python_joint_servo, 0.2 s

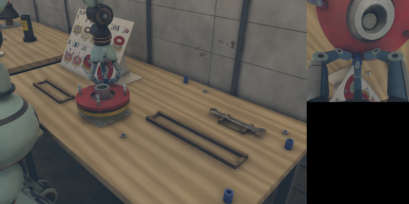R joints 10 20 131 2 22 -134, 342 -64 89, 0 -1 -100, -54 84 0, 31, tips 0 -24 133, 20 11 133, -20 11 133. Torso joints 285. Base. Camera -210 -906 544, 60 64 -48, 72 -69 0
arm.servo_j([0.172, 0.353, 2.279, 0.041, 0.389, -2.345])
arm.gripper.move(0.031)
arm.move_thumb(0.000, -0.024, 0.133)
arm.move_index(0.020, 0.011, 0.133)
arm.move_middle(-0.020, 0.011, 0.133)
torso.move(0.285)
base.move(0.000, 0.000, 0.000)

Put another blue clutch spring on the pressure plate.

arm.servo_j([0.178, 0.301, 2.281, 0.045, 0.427, -2.354])
arm.gripper.move(0.037)
arm.move_thumb(0.000, -0.028, 0.133)
arm.move_index(0.024, 0.014, 0.133)
arm.move_middle(-0.024, 0.014, 0.132)
